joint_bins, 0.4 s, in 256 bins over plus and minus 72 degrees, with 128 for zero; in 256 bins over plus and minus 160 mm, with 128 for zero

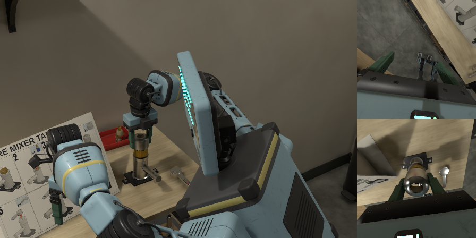R joints 146 42 -85 103 -70 105 -79, 491 -199 156, 0 -1 -100, -60 -80 1, 56. L joints 1 136 60 92 128 -101 41, 484 286 258, 0 0 -100, 0 -100 0, 110. Torso joints 266. Base. Camera -88 1168 1157, 26 -81 -52, -94 -33 4

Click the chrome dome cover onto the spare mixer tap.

127 129 128 129 127 127 128 107 128 128 128 128 128 128 128 255 128 128 128 128
